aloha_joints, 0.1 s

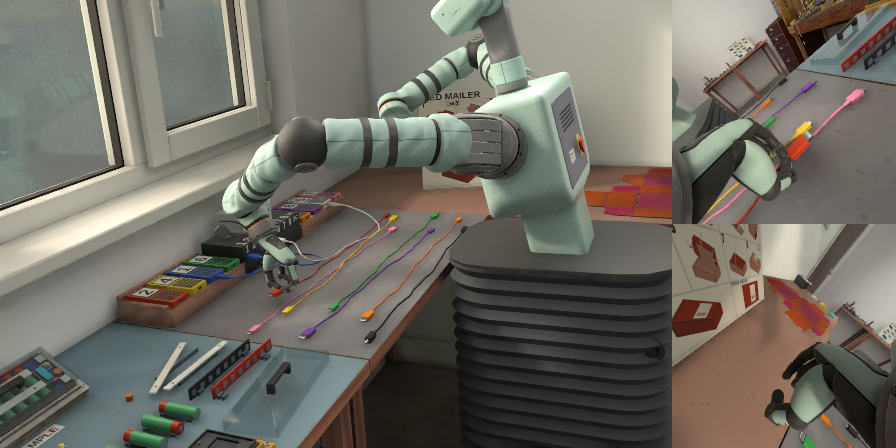R joints 115 84 -113 115 -108 123 -4, 377 -360 100, 4 -17 -98, -98 -18 0, 9, tips 15 24 90, 14 55 91, 6 36 62. L joints 101 64 -110 85 -102 115 -6, 472 344 18, 2 18 -98, 100 -7 1, 0, tips 15 -36 89, 16 -47 91, 5 -37 53. Torso joints 159. Base. Camera -239 1489 573, 43 -85 -30, -90 -42 -8
[1.767, 1.122, -1.916, 1.490, -1.787, 2.014, -0.099, 0.00, 0.015, -0.036, 0.089, 0.016, -0.047, 0.091, 0.005, -0.037, 0.053, 2.003, 1.471, -1.978, 2.014, -1.883, 2.143, -0.076, 0.11, 0.015, 0.024, 0.090, 0.014, 0.055, 0.091, 0.006, 0.036, 0.062, 0.159, 0.000, 0.000, 0.000]

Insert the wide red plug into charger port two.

[1.854, 1.117, -1.943, 1.555, -1.828, 2.061, -0.187, 0.00, 0.019, -0.057, 0.071, 0.021, -0.024, 0.073, 0.005, -0.038, 0.052, 2.003, 1.472, -1.978, 2.015, -1.883, 2.142, -0.076, 0.11, 0.015, 0.024, 0.090, 0.014, 0.056, 0.092, 0.006, 0.036, 0.063, 0.159, 0.000, 0.000, 0.000]
